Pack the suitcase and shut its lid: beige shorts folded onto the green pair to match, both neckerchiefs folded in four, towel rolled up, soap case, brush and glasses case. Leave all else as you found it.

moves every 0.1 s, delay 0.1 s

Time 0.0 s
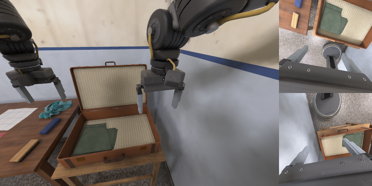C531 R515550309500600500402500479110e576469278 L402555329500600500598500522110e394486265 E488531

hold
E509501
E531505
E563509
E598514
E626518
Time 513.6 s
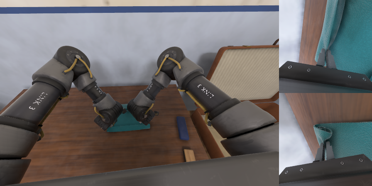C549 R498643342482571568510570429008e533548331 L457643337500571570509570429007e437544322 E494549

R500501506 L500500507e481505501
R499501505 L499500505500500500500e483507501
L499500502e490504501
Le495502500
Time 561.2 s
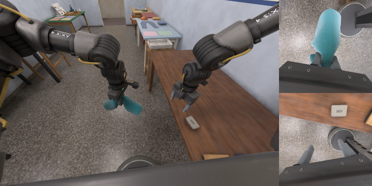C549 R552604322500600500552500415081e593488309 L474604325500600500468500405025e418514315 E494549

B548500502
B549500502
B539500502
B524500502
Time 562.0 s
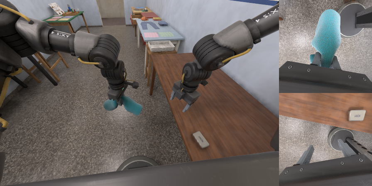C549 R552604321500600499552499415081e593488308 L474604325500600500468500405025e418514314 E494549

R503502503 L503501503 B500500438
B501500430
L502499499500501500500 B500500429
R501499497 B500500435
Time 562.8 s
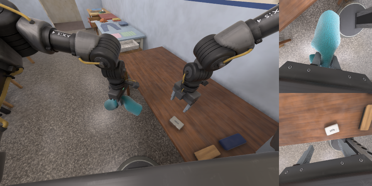C549 R552604321500600499552500415081e593488308 L474604325500600500468500405025e418514314 E494549

L498500500
hold
hold
hold
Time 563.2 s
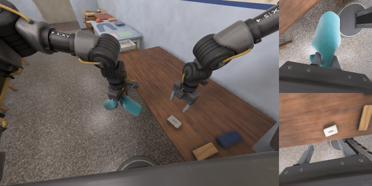C549 R552604321500600499552500415081e593488308 L474604325500600500468500405025e418514314 E494549

hold
hold
hold
hold
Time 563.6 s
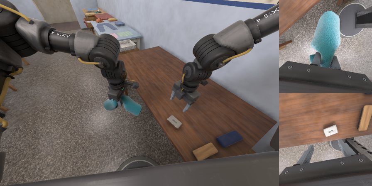C549 R552604321500600499552500415081e593488308 L474604325500600500468500405025e417514314 E494549

hold
B497500502
B490500508
B479500515
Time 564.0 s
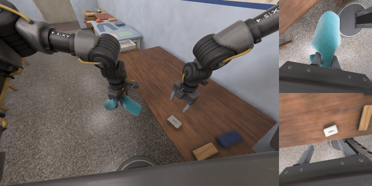C549 R552604321500600499552499415081e593488308 L474604325500600500468500405025e418514313 E494549

B469499523
L499498496 B460499530
R499498497 B453499535
B445498540
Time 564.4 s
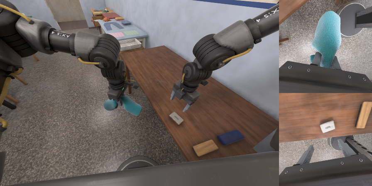C549 R552604321500600499552499415081e593488308 L474605325500600500468500405025e418514313 E494549

L500499499 B439498546
B435497549
R499499498 L499499498500499500500 B432497551
B428496554
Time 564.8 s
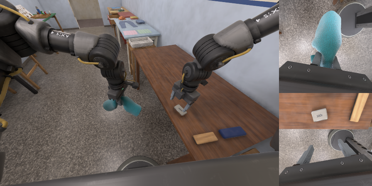C549 R552604321500600499552499415081e593488308 L474604325500600500467500406025e417514314 E494549

B428497553
B429497552
B431497551
L501499500 B436497549
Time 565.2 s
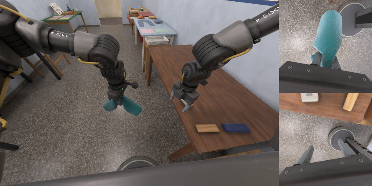C549 R552604321500600499552499415081e593488308 L474605325500600500468500405025e417514314 E494549

B441497544
B447498539
B456498532
R502501501 B464499526
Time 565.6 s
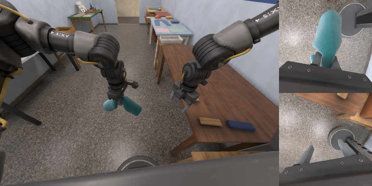C549 R552604322500600500552500415081e593488309 L474604325500600500468500405025e417514314 E494549

L501501502 B473499519
B482499512
L502501502
L501500501 B499500498
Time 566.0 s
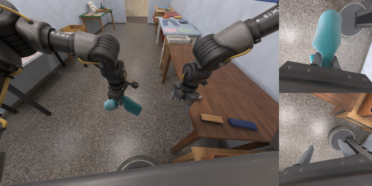C549 R552604321500600500552500415081e593488309 L474604325500600500468500405025e417514314 E494549

B501500493
L500500501 B500500488
R501499499 B500500481
B500500475
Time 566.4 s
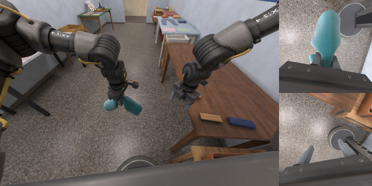C549 R552604321500600499552499415081e593488308 L474605325500600500468500405025e418514313 E494549

B500500469
R501501500 L501500501 B500500465
L501500501 B500500459
B500500454
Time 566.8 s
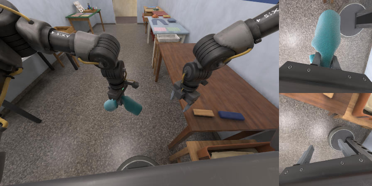C549 R552604321500600499552500415081e593488308 L474604325500600500468500405025e418514314 E494549

L501499499500501500500 B500500448
R501499499 B500500444
L501500500 B500500440
B500500435
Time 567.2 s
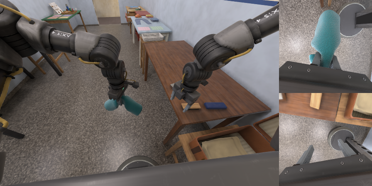C549 R552604321500600499552500415081e593488308 L474604325500600500468500405025e418514314 E494549

B500500431
B500500429
B500500424
R501500499 L501499499 B500500422
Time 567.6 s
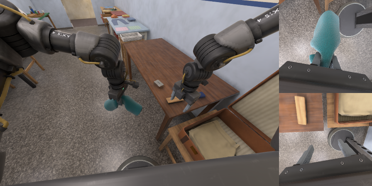C549 R552604321500600499552499415081e593488308 L474605325500600500468500405025e418514314 E494549

B500500420
B500500417
L500500500501501500500 B500500414
B500500413
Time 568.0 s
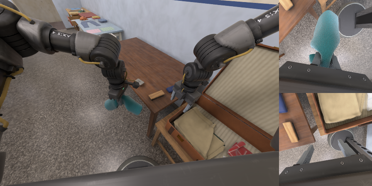C549 R553604321500600499552499415081e593488308 L474604325500600500468500405025e418514314 E494549

B500500412
L500499499 B500500410
B500500411
B499499410
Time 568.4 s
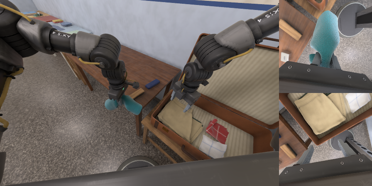C549 R553604321500600499552500415081e593488308 L474605325500600500467500406025e418514314 E494549

B499499409
B500499410
B500499412
B500499414
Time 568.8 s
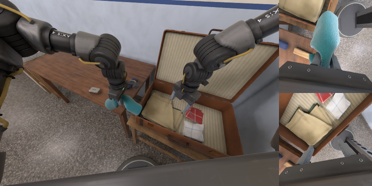C549 R553604321500600499552500415081e593488308 L474604325500600500467500406025e418514314 E494549

B500499415
B500499416
B499499419
B499499423
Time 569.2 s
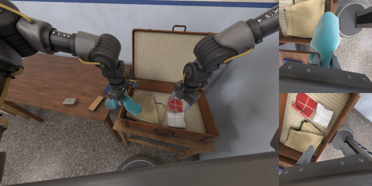C549 R553604321500600499552500415081e593488308 L474604325500600500467500406025e418514314 E494549

B500499424
B500499429
B500499432
B499499437
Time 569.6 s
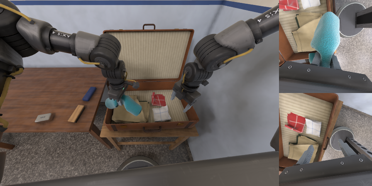C549 R553604321500600499552500415081e593488308 L474604325500600500467500406025e418514314 E494549

B499499440
B499499445
R499500500 B500499450
L499500500 B500499455
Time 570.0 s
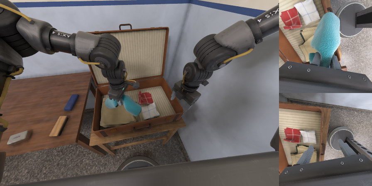C549 R552604321500600499552500415081e593488308 L474604325500600500467500406025e418514314 E494549

B500499460
B499499465
L499499499 B499499470
B499499475
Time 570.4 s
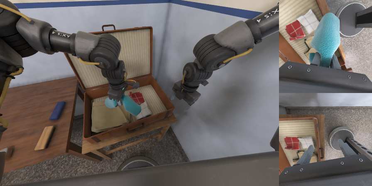C549 R552604321500600499552500415081e593488308 L474605325500600500467500406025e418514314 E494549

R499499500 B500499482
L499500500 B500499488
B500499494
R499500500
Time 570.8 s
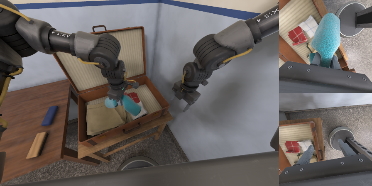C549 R552604321500600499552500415081e593488308 L474604325500600500467500406025e418514314 E494549

hold
hold
L500500500
hold
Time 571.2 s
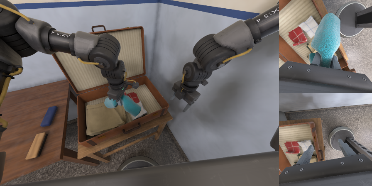C549 R552604321500600499552500415081e593488308 L474604325500600500467500406025e418514314 E494549

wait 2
B500500500
E497500
E490500
E486500
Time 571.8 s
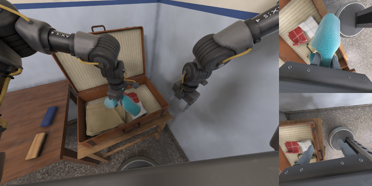C549 R552604322500600499553500415081e592488309 L473604325500600500468500405025e417514313 E494549

hold
hold
hold
hold
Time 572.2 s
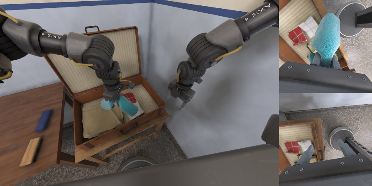C549 R547604324500600499556500417081e589488313 L469604324500600500472500404025e413514309 E491549

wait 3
B501500498
B504500486
B510500468
L502500501 B515499453
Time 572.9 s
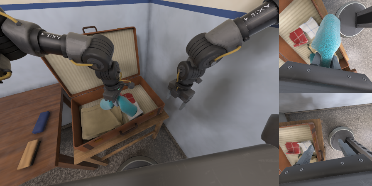C549 R548604324500600500557500418081e588488314 L469604324500600501472501404025e413514308 E491549

R503501502 B517499449
R502501501 B515499452
B512500464
B506500482
